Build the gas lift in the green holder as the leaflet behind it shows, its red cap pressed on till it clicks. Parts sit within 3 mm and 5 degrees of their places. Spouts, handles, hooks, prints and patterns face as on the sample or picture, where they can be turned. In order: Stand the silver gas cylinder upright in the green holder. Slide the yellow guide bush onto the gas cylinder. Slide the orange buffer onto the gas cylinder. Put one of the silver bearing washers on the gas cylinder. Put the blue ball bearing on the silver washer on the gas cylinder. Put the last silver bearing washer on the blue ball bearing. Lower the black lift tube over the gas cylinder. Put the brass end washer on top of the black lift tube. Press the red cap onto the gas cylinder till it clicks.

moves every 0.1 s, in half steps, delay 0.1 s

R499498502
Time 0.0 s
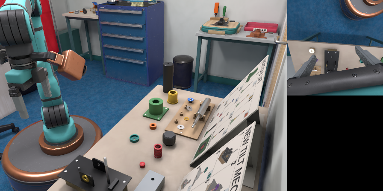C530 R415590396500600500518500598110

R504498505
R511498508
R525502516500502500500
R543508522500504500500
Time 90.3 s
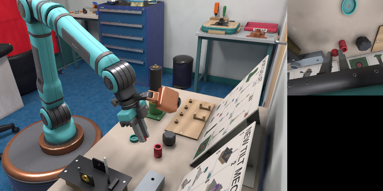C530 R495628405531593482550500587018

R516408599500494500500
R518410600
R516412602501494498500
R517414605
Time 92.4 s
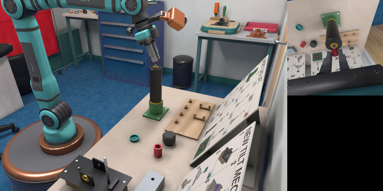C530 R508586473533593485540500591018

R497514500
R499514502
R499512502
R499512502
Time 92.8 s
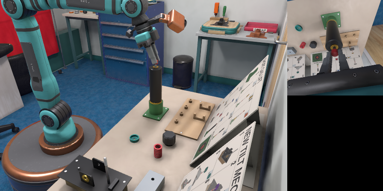C530 R508588473533593485540500591018

R497512500
R497512500
R497508500
hold
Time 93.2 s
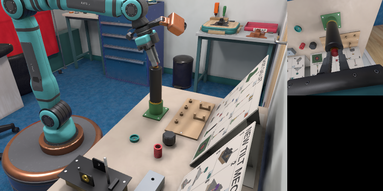C530 R508591473533593485540500591018

hold
R500506500
R500512500
R500520500
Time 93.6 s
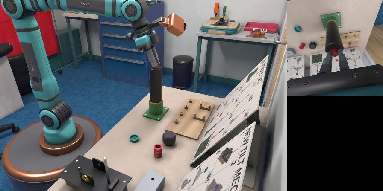C530 R508591473534593485540500591018

R501526498
R503532500
R503536500
R503536500
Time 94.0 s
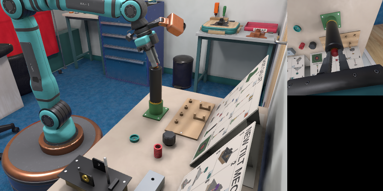C530 R508591473535592485541500591019

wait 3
R501530498
R501524498
R500514500
R499504502
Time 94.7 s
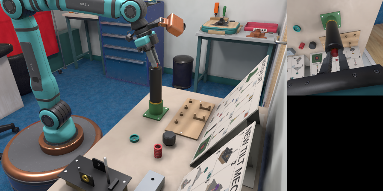C530 R508591473535592485541500591018

R497498500
R497494500
R497492500
hold
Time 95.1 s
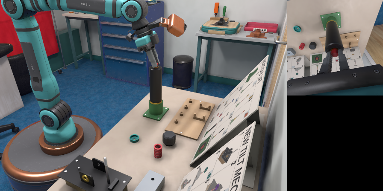C530 R508591473534593485541500591018

R496492502
hold
hold
R497492500500500500515
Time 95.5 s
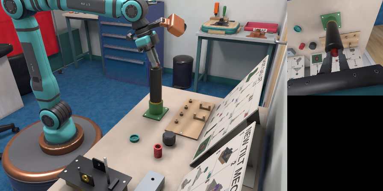C530 R508591473534593485540500591018

hold
hold
hold
R499500502
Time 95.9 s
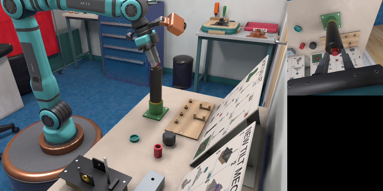C530 R508591473534593485540500591033

hold
hold
R497492500500500500503
R496482502500500500507
R492466504
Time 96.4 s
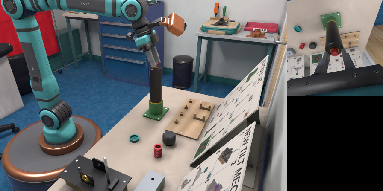C530 R508591473533593485540500591036

R486450505500500500506
R476440509
R464436515500500500508
R450436523
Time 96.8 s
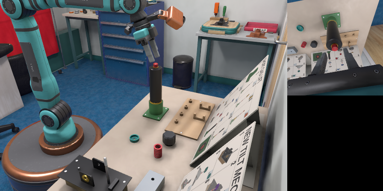C530 R506583474533593485540500591046

R441440526500500500504
R445448524
R453456520
R466468515
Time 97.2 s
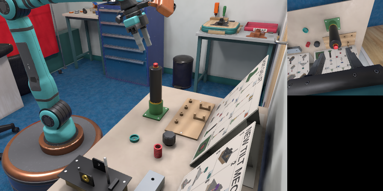C530 R497573478533593485540500591058

R476478509
R486490505
hold
R497498500
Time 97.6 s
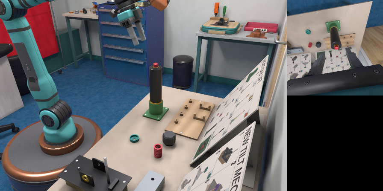C530 R492568480533593485540500591058

hold
hold
hold
hold
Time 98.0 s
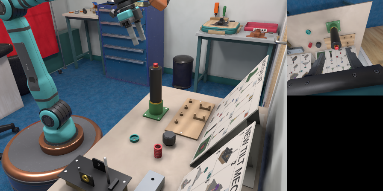C530 R492568480533593485540500591058

hold
hold
hold
hold
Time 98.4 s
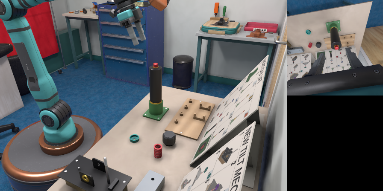C530 R492568480533593485540500591058

done
